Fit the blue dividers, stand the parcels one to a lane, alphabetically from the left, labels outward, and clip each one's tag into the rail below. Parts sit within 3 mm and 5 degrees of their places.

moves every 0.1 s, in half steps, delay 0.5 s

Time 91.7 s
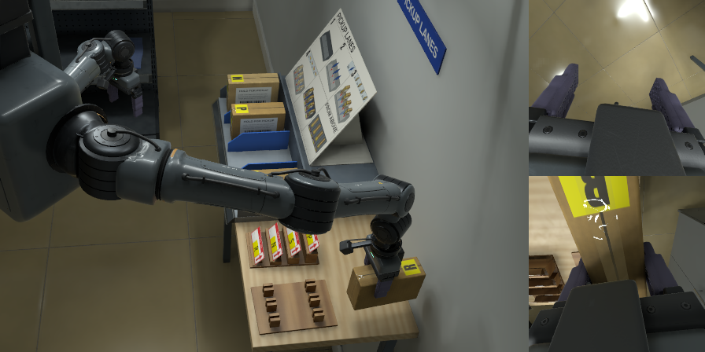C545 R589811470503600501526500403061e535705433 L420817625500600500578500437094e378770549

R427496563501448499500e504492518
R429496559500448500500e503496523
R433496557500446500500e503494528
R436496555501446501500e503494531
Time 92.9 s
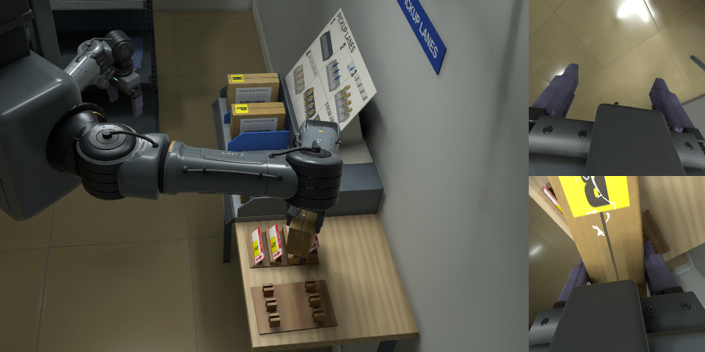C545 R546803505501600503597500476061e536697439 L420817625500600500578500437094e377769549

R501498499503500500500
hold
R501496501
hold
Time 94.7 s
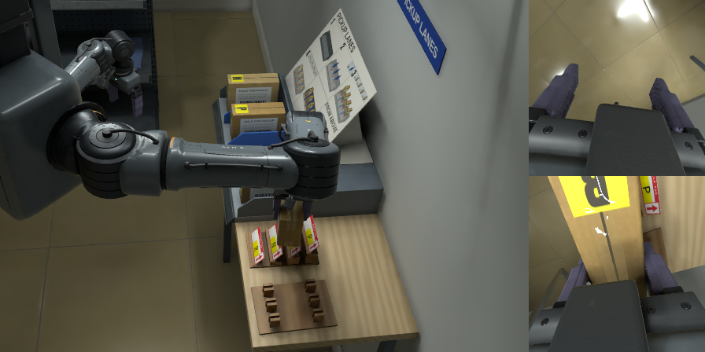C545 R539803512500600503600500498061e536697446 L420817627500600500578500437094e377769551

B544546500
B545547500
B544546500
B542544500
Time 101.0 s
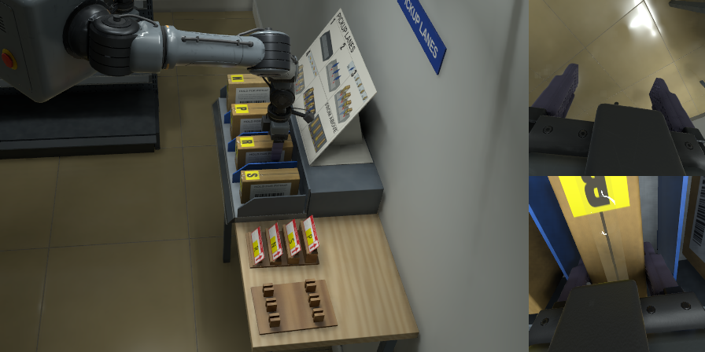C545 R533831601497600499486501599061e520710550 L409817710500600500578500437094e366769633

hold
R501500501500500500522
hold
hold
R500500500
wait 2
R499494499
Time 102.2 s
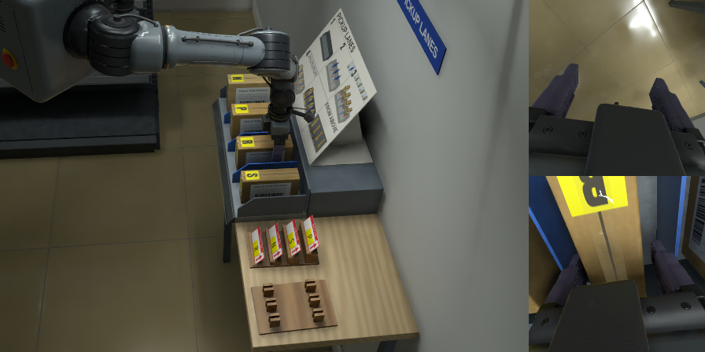C545 R533831601497600499486501599083e520710550 L409817710500600500578500437094e366769633

R485438463499526510460
R488460441496542516460
R488478429495548520500
R489488431496550521460e505496429
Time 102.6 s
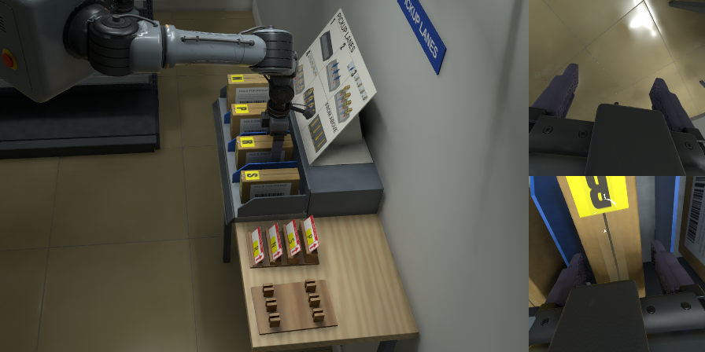C545 R531826601497600499486501599083e521707547 L409817710500600500578500437094e366769633

R491494429496552521469
R491492429495552520500
R491492429495550520500
R493496429496550518500
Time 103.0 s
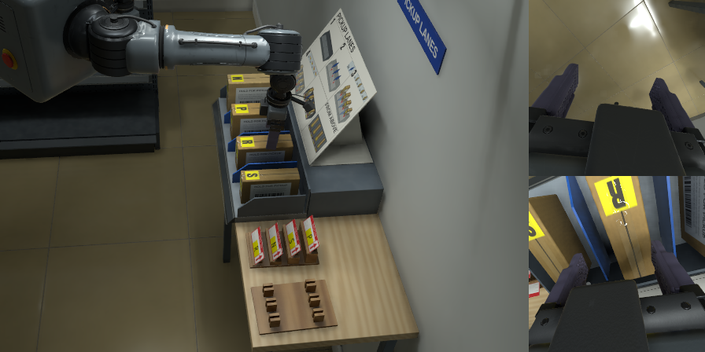C545 R528812593491600499505501600078e524700535 L409817710500600500578500437094e366769633

R498502425496552518500
R500508422495552517500
R506520416492550514500
R513532412490546513500
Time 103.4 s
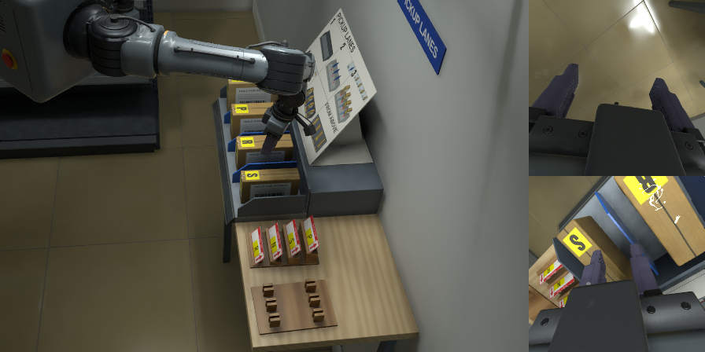C545 R526810578476597503542508590033e525700518 L409817710500600500578500437094e366769633

R519544415489540509500
R524550418489534506500
R526552419490532504500
R523552422489532503500
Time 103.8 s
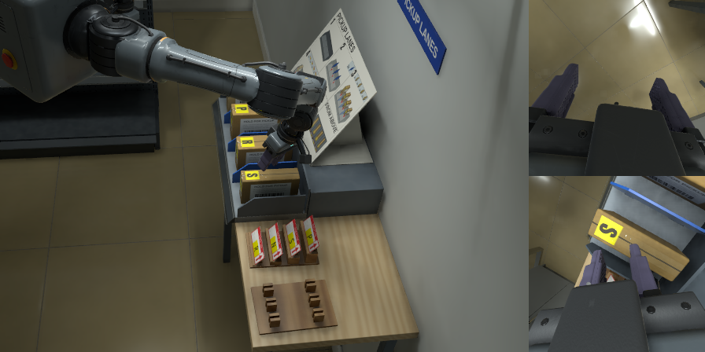C545 R526810561465593511572519566033e521701500 L409817710500600500578500437094e366769633

R520548428490530502500
R519538440493524502500
R515528456493516502500
R508518474496510501500
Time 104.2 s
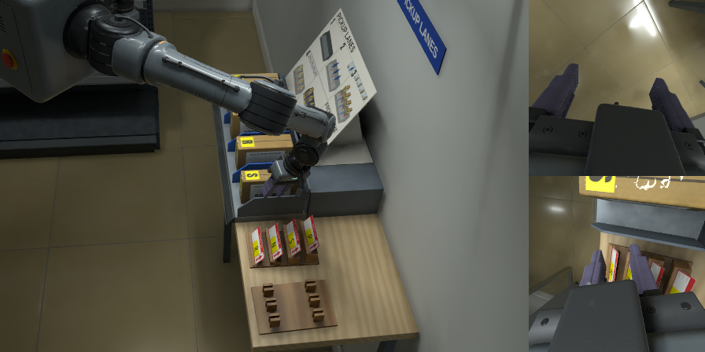C545 R530819542463591515588529538033e518703492 L409817710500600500578500437094e366769633

R503508491
hold
hold
hold
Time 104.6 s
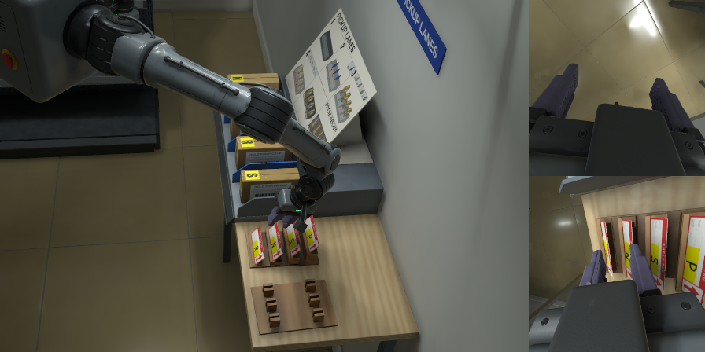C545 R534830526464592517593533516033e517706490 L409817710500600500578500437094e366769633

hold
R499510501e504500510
R496522504
R494524506
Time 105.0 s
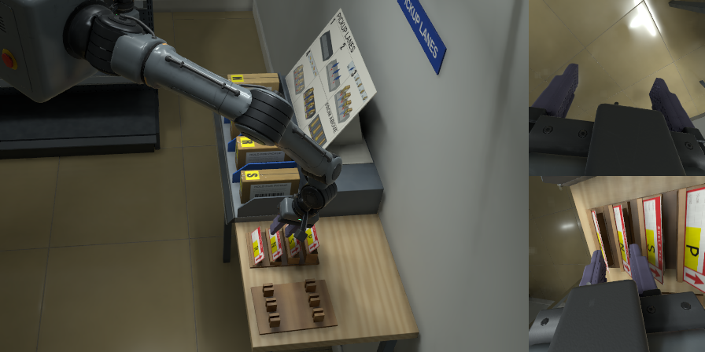C545 R535832523464592517593534511033e517707491 L409817710500600500578500437094e366769633

R492526500
R493522499
R494518497499502499500
R497510500
R499504499
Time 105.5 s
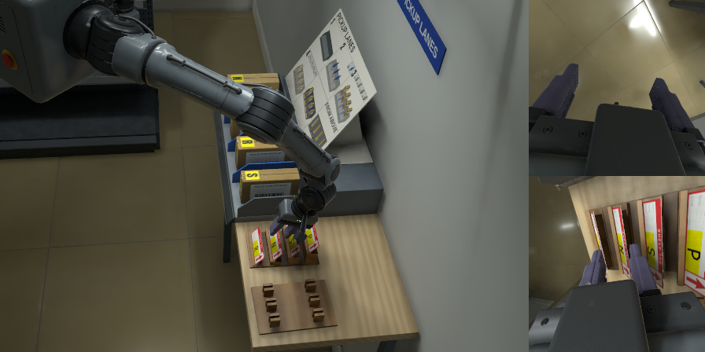C545 R535835523464592517593534511033e517708493 L409817710500600500578500437094e366769633

R500500500
R500500500500500500467
hold
hold
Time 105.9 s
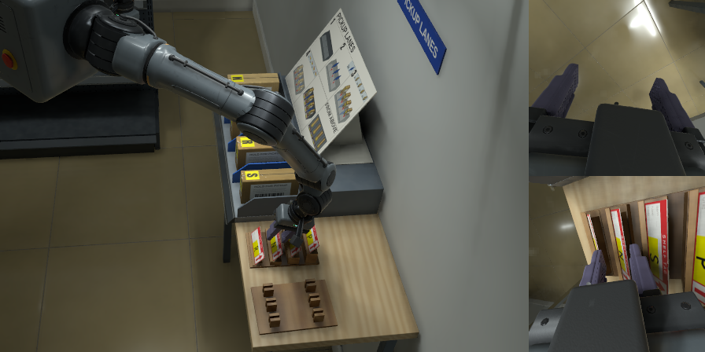C545 R533839523464592517593534511033e517711495 L409817710500600500578500437094e366769633

hold
hold
hold
hold
hold
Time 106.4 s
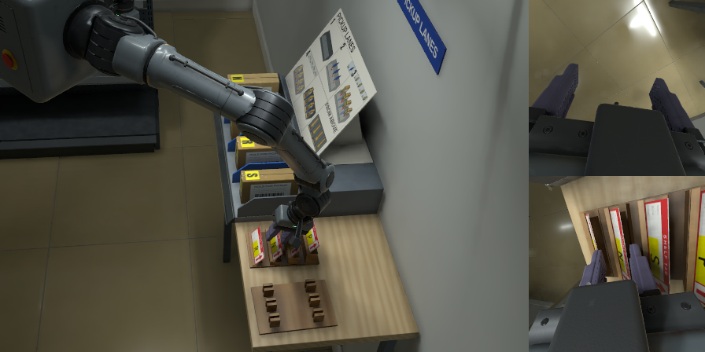C545 R533840523465592517593534510029e517711495 L409817710500600500578500437094e366769633

R507480501
R509460503
R487454504500498500500
R456460505500498503500
R425470508
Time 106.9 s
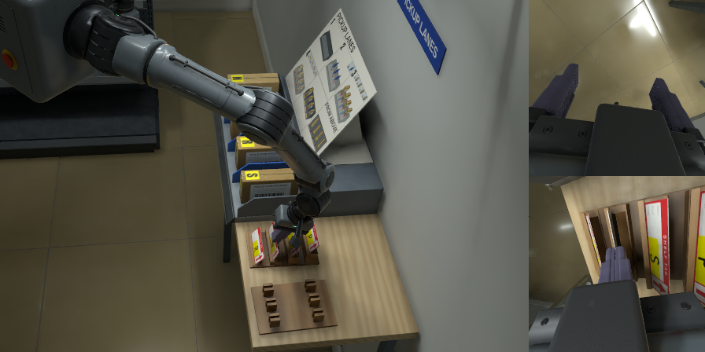C545 R533840523465592517593534510000e517711495 L409817710500600500578500437094e366769633

R404478512500498503500
R397482517499498504500
R401484527
R420488550501500499500
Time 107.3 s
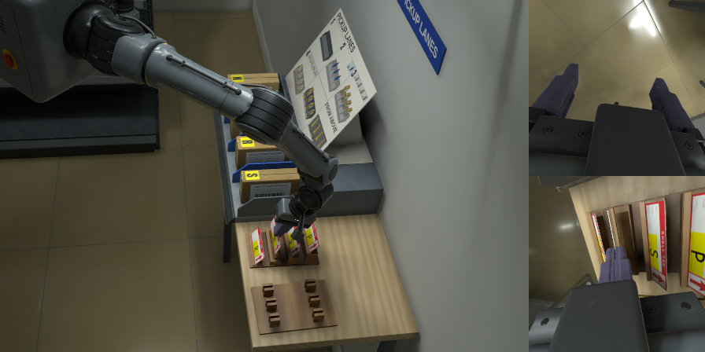C545 R533833524465592517594534511000e517707490 L409817710500600500578500437094e366769633

R440494576501498493500
R462500594503498489500
R479502602503500489500e529516556
R486504603503500489500
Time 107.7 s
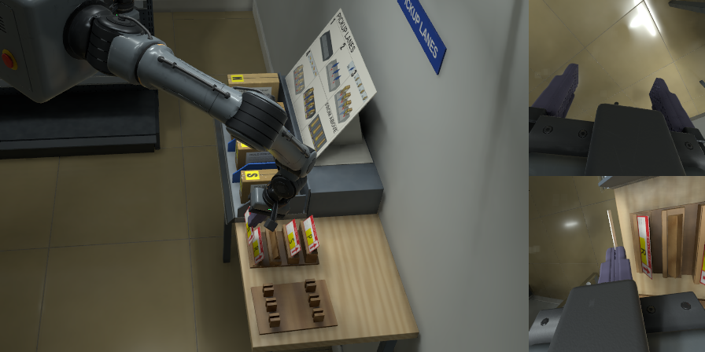C545 R514827526463591516593536512000e512702481 L409817710500600500578500437094e366769633

R490504605503500486500
R484504602503500486500
R484504602503500486500
R486504603503500486500
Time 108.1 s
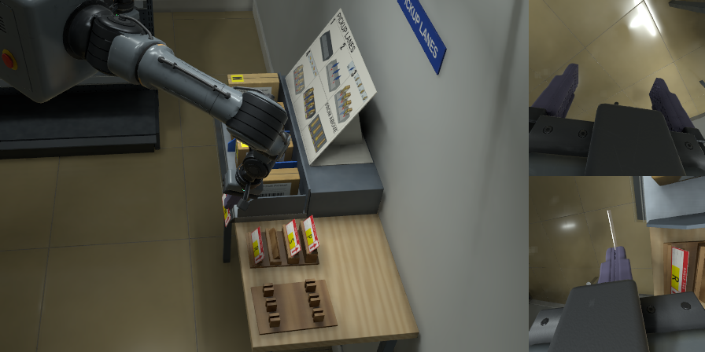C545 R500826542467593516594531513000e513703483 L409817710500600500578500437094e366769633

R487504605503500486500
R486502603503500486500e507520602
R486502603500500486500
R487502605503500486500
